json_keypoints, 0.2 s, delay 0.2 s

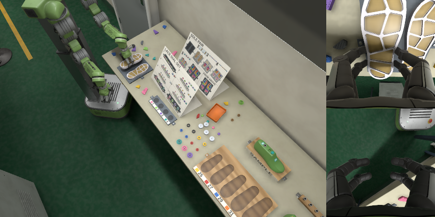R 321 -435 61, 0 0 -100, 0 100 0, 42, tips 18 -29 131, 18 29 131, -18 29 131, -18 -29 131. L 386 -92 58, 0 0 -100, 71 -71 0, 57, tips 18 36 146, 18 -37 146, -18 -37 147, -18 38 147. Base. Camera 996 -1274 1593, -15 46 -88, 98 17 -8
{"right": {"points": [321.3, -435.3, 181.0, 321.1, -466.1, 61.0, 321.0, -404.1, 61.1], "thumb": [18.4, -29.2, 130.6], "index": [18.4, 28.9, 130.6], "middle": [-18.4, 28.9, 130.6], "ring": [-18.4, -28.9, 130.6]}, "left": {"points": [385.7, -92.8, 177.6, 413.3, -119.3, 57.6, 359.0, -65.0, 57.7], "thumb": [18.2, 36.3, 146.2], "index": [18.4, -36.6, 146.4], "middle": [-18.4, -36.9, 146.6], "ring": [-18.4, 38.1, 146.6]}, "base": [0.0, 0.0, 0.000]}

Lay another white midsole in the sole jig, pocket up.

{"right": {"points": [321.3, -434.8, 180.8, 321.1, -465.9, 60.8, 321.1, -403.5, 60.8], "thumb": [18.4, -29.8, 130.3], "index": [18.4, 29.2, 130.7], "middle": [-18.4, 29.2, 130.7], "ring": [-18.4, -29.2, 130.7]}, "left": {"points": [381.9, -96.4, 162.4, 404.0, -118.4, 42.4, 359.9, -74.4, 42.4], "thumb": [18.4, 23.9, 143.6], "index": [18.4, -17.7, 142.6], "middle": [-18.4, -18.0, 142.8], "ring": [-18.4, 17.3, 142.8]}, "base": [0.1, 0.0, 0.000]}
